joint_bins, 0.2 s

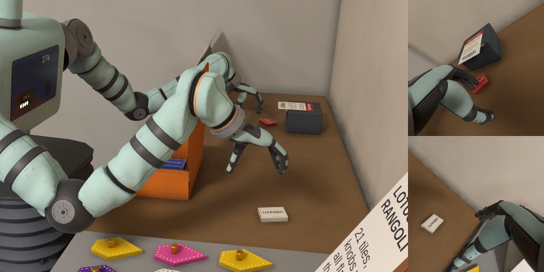R joints 58 16 -4 93 67 -114 56, 619 -98 176, 0 25 -97, 97 25 6, 81, tips 12 -9 104, 18 85 106, 4 87 106. L joints 29 33 32 88 42 -93 40, 540 562 54, 11 0 -99, -81 -58 -9, 54, tips 13 -6 105, 18 -73 105, 3 -72 105. Torso joints 195. Base. Camera 677 -875 556, -18 91 -38, 98 21 2

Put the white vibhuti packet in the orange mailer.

141 119 113 96 111 155 119 253 128 128 128 128 128 128 128 128 128 143 142 125 86 128 149 111 172 128 128 128 128 128 128 128 128 128 128 128 128 128
